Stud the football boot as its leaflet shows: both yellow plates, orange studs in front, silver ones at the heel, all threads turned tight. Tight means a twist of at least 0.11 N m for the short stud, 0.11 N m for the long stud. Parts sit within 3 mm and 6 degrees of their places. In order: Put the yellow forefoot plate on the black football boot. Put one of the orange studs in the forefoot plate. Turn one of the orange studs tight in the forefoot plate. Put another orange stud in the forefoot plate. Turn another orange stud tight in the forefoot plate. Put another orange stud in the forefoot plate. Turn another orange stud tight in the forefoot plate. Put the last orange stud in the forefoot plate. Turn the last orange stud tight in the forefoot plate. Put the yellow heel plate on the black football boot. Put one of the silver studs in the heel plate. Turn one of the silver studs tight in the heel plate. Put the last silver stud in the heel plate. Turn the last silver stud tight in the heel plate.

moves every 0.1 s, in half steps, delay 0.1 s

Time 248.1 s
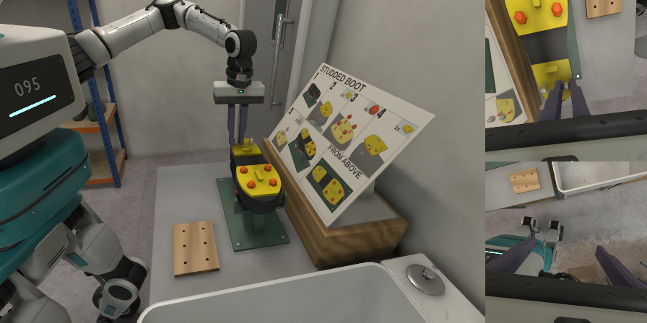C533 R426524298500600500489500401128e390491242 L500591417501600500402500480017e446512469

L500500500500596500500
L500500500500612500500e502510503
L500500500500614500500
L500500500500614500500
L500500500500612500500e504510502
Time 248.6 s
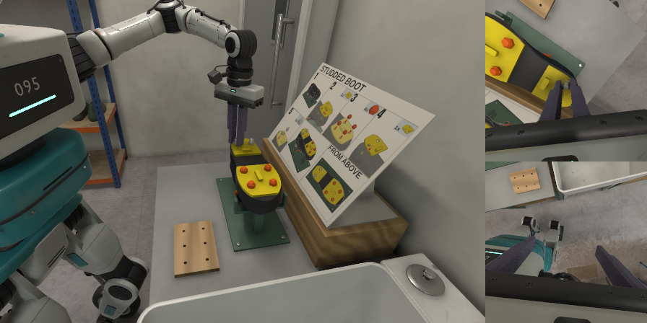C533 R426524298500600500489500401128e390491242 L499591417500600500424500565017e447515471

L502500499500612500500
L502500499502614499500
L502500499502614499500e501508502
L502500499500612500500
L502500499500612500500e501506502
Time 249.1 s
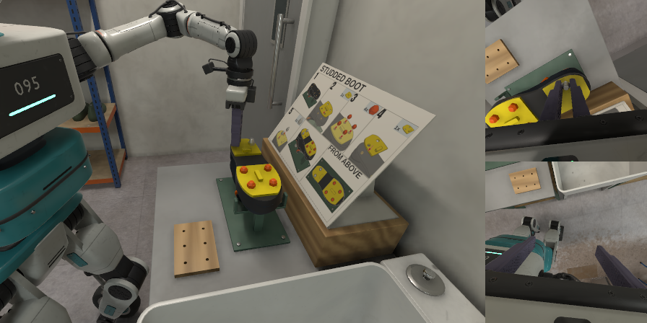C533 R426524298500600500489500401128e390491242 L499591418500600500522500597017e447518471

L502500499499614498500
L502500499499614498500
L502500499500614500500e501508502
L502500499500614500500
L502500499499612498500e500508503
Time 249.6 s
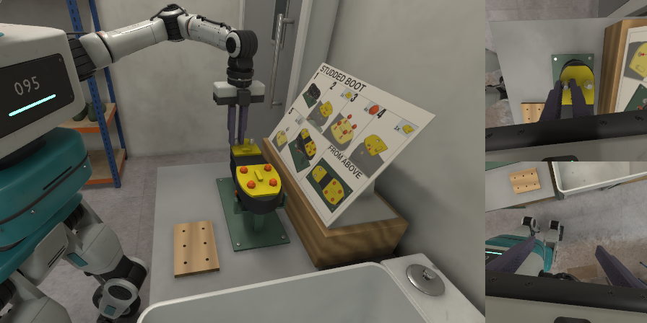C533 R426524298500600500489500401128e390491242 L499591418500600500597500525017e448521472

L500500497499612498500
L500500497499614498500e500506503
L500500497499614498500
L500500497499614498500
L499500498500614500500e500502500
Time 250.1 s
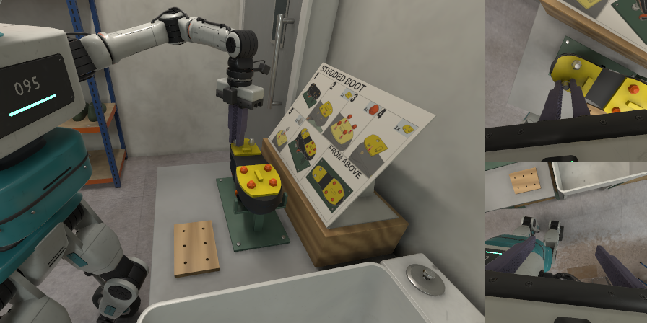C533 R426524298500600500489500401128e390491242 L500591418500600500567500426017e448523472

L499500498500612500500
L499500498499612498500
L499500498500606500510
L500500500500566500500e500500500
hold
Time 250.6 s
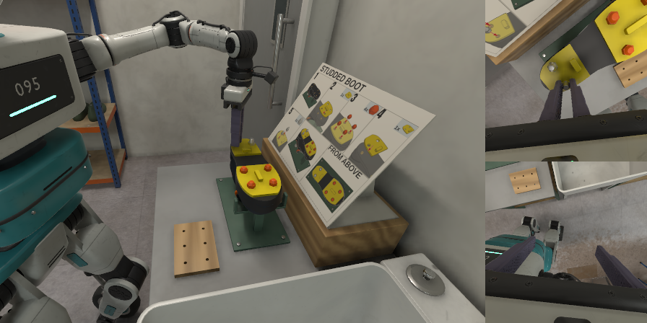C533 R426524298500600500489500401128e390491242 L500591417500600500472500404017e449525473

hold
L500498500
L500490500500486500500
L500480500500468500500
L500486500500436500500
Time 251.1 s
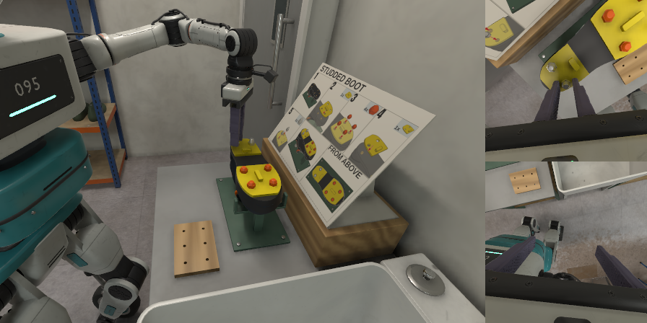C533 R426524298500600500489500401128e390491242 L500590417500600500476500403027e448524473

L500496500500408500500e499492498
L500500500500396500500
L500500500500392500500e499490498
L500500500498392501500
L500500500500392500500
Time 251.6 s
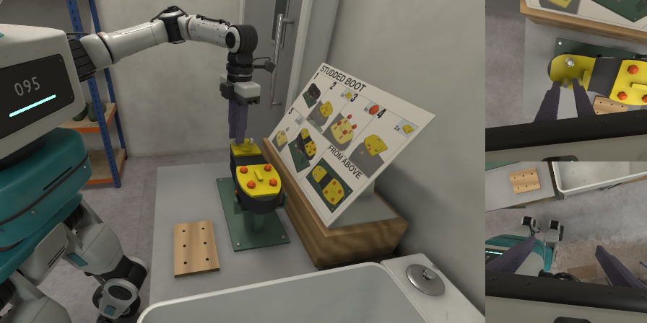C533 R426524298500600500489500401128e390491242 L500589417500600500562500422027e448522472

L500500500500392500500e499492498
L500500500500392500500
L500500500500392500500e498488497
L498502501498392501500
L500498500498392501500
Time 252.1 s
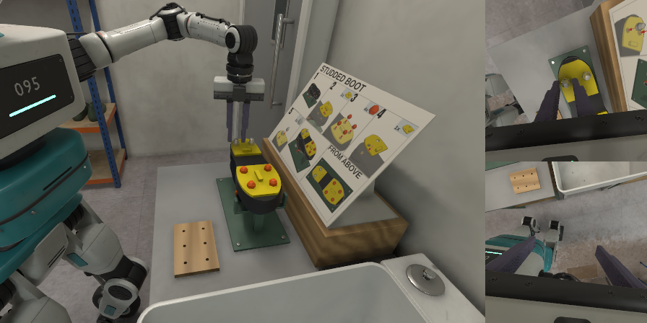C533 R426524298500600500489500401128e390491242 L500589417501600500599499514027e447520472

L500500500500392500500e499486496
L500500500500392500500
L500498500500394500500
L500500500498394501500e499490496
L500500500498392501500
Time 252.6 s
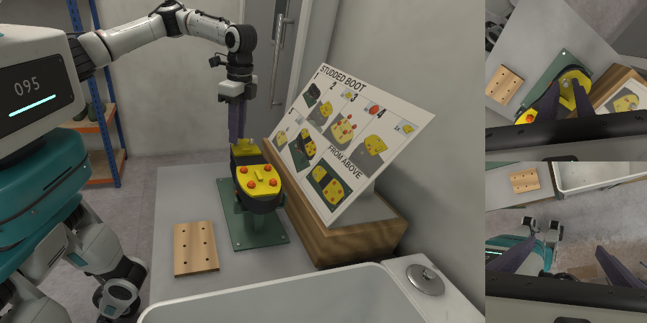C533 R426524298500600500489500401128e390491242 L500589418501600500538500592027e447518472

L500500500500392500500
L500500500500392500500e499488496
L500500500498392501500
L500500500498392501500e498488497
L500500500500392500500
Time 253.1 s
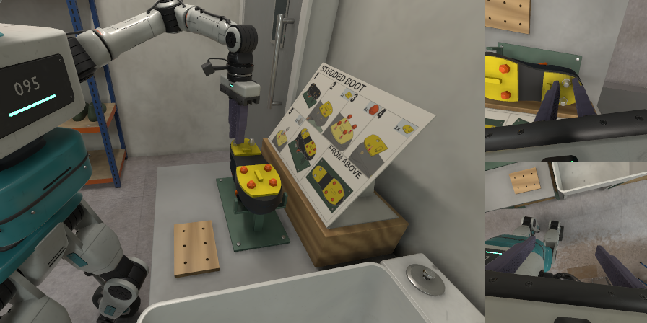C533 R426524298500600500489500401128e390491242 L500589417500600500439500580027e446515471

L500500500500392500500e497486495
L499500498500392500500
L500500500500398500500
L500510500500426500500e499492498
L500520500500456500473e500496497
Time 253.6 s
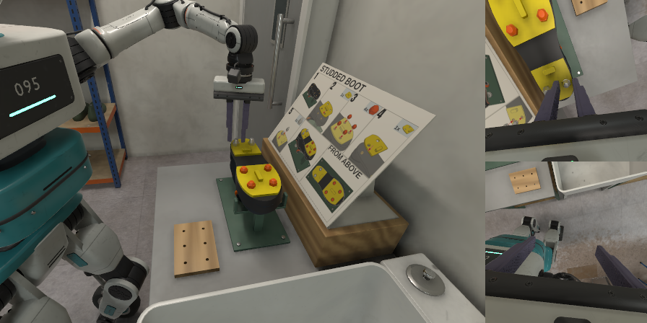C533 R426524298500600500489500401128e390491242 L500589417500600500400500493027e446511469

L500514500500480500500
hold
L500500500
hold
hold
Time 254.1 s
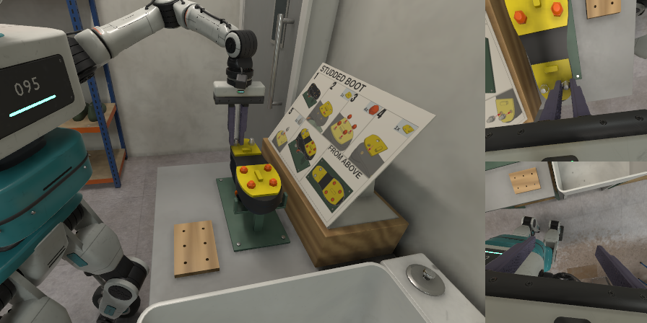C533 R426524298500600500489500401128e390491242 L500591417500600500402500480017e446511469

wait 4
L500500500500548500500
L500500500500596500500
L500500500500612500500e502512506
L500500500500614500500
L500500500500614500500e502510503
